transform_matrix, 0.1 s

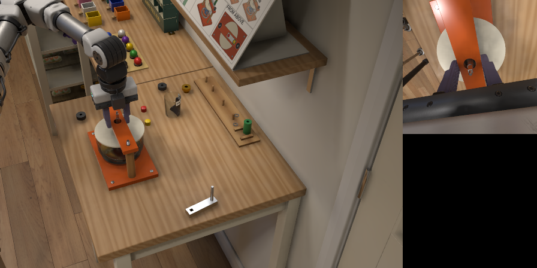R 564 2 133, 1 5 -100, 100 -1 1, 40. Base. Camera 344 -1037 1028, 30 68 -67, 92 -40 2
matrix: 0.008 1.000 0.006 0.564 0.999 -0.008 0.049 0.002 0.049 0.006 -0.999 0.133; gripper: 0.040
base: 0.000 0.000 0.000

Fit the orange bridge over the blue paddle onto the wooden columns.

matrix: 0.008 1.000 0.007 0.564 0.999 -0.008 0.050 0.002 0.050 0.007 -0.999 0.131; gripper: 0.052
